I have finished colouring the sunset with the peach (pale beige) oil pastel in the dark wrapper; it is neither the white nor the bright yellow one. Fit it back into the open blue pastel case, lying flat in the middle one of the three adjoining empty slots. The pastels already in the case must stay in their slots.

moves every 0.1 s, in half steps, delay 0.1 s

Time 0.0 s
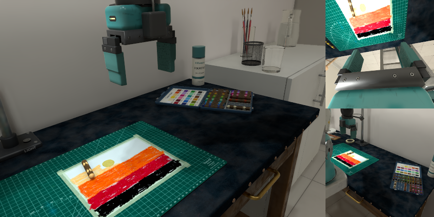C524 R489528350500600500576500566094e548428339

hold
R494506499500502500500
R486514499500504500500
R474526497500506500500
R462538495500510500500
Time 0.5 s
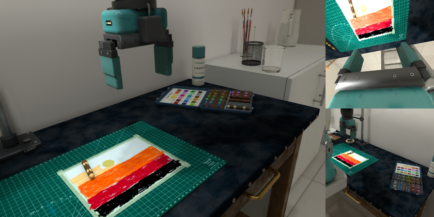C524 R486531350500600500577500564094e545430339

R450552495500512500500
R440562495500512500460
R432570493500514500460
R430572491500514502460
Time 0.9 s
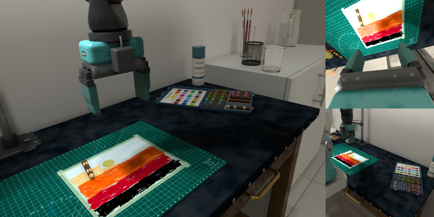C524 R474544348501600500583499556064e532443340

R434574492500512502467
R438578492500512500500
R452574495500510500500
R470562498502508502500
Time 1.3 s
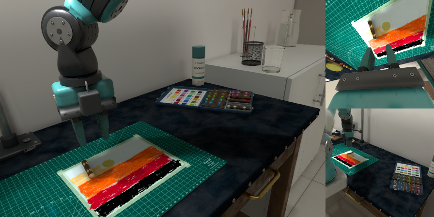C524 R461560346501600500588499548031e520460339

R484548499
R492532499
R498520500
R500512500
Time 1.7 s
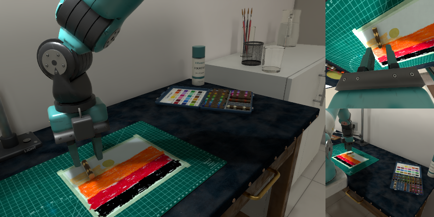C524 R459568346500600500589500546031e517467339

hold
R500502500
hold
hold
R500500502500500500497
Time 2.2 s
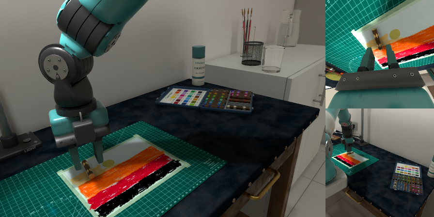C524 R459569346500600500589500546031e517468339

R497502506500496500500
R492508509500492500497
R490518512500490500500
R489528514500490500497
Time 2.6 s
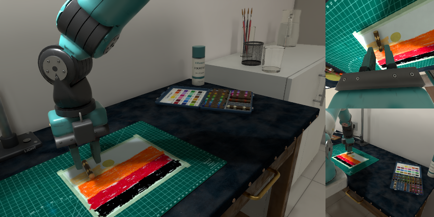C524 R457571348500600500586500551025e516470340

R494528509
R498524502500498500497
R500514500
R500510500500500500497
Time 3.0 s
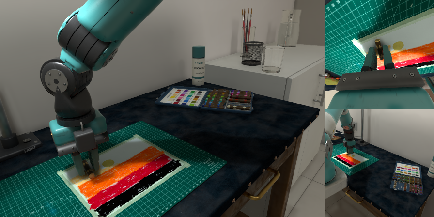C524 R456576349500600500585500553019e515475341

hold
hold
R500500498500500500497
hold
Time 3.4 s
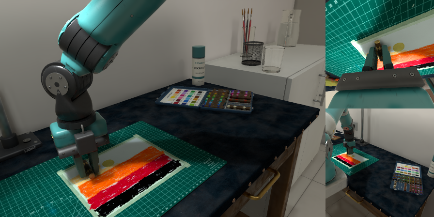C524 R456577349500600500585500553013e515475341

R500500500500500500497
hold
R500498500500500500497
hold
R500500500
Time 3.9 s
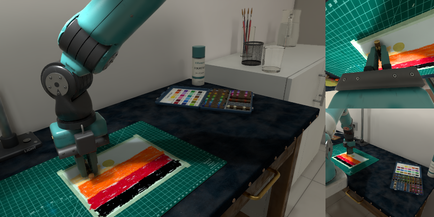C524 R456577349500600500585500553011e515475341

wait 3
R500488500
R500472500
R506454503
R516444511500498500500
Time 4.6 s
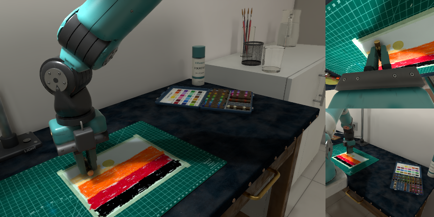C524 R456573349500600500585500553011e516471341

R537442529500494500500
R560450546500490500500
R575468557500488500500
R580486560500486498500
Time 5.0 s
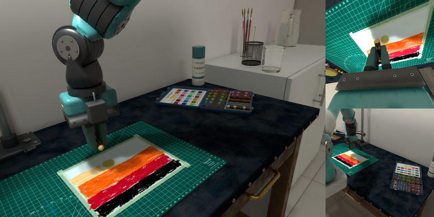C524 R466561357499600500582500558011e523456346

R582496560500484498500
R584498563500482500500
R584500563500484500500
R582500562500484498500
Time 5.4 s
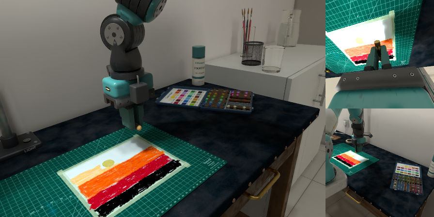C524 R484560370499600500574500567011e531448355

R582500562500484498500
R582500562500484500500
R584500563500484500500
R584500563500482498500
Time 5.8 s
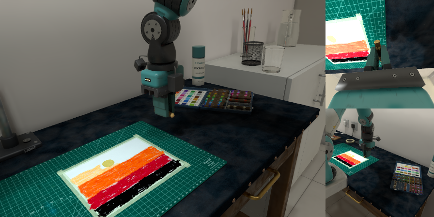C524 R502560384499600500565500576011e540444365

R582500562500484498500
R580498560500484500500
R582500560500484500500
R582500562500484500500
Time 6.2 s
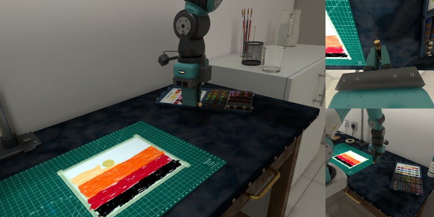C524 R520560398500600500555500583011e550442375

R582500562500484498500
R582498562500484498500
R584500563500484500500
R580502560500484500500
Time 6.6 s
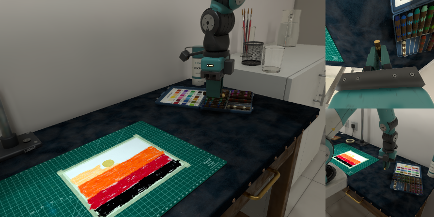C524 R538560412500600500545500590011e561441384

R580512560500486500500
R578522560502490500500
R555534541502494498500
R532540524500496498500
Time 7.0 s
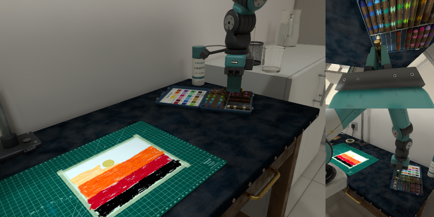C524 R555564424500600500536500593011e570445393

R514536511
R506528503
R498516500
R498508500
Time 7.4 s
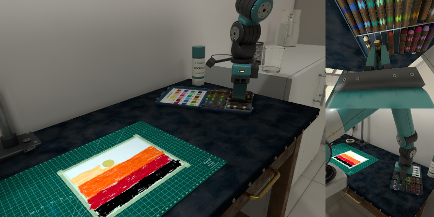C524 R558571427500600500535500594011e570450397

R500504500
hold
hold
hold
